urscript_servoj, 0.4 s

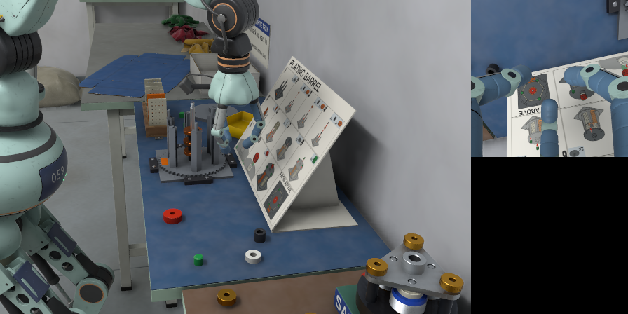R joints 17 26 91 6 54 -84, 501 -138 155, 3 4 -100, 44 90 5, 36, tips 0 -28 146, 22 12 146, -22 12 146. Torso joints 260. Base. Camera 585 -1061 556, -8 90 -43, 99 10 3
servoj([0.2886, 0.4458, 1.5940, 0.1111, 0.9471, -1.4628])
rq_move(190)
set_thumb([0.000, -0.028, 0.146])
set_index([0.022, 0.012, 0.146])
set_middle([-0.022, 0.012, 0.146])
set_torso([0.260])
set_base([0.000, 0.000, 0.0000])

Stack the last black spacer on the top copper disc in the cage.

servoj([0.3357, 0.5591, 1.4652, 0.0983, 0.9608, -1.4529])
rq_move(189)
set_thumb([0.000, -0.026, 0.147])
set_index([0.023, 0.013, 0.146])
set_middle([-0.023, 0.013, 0.147])
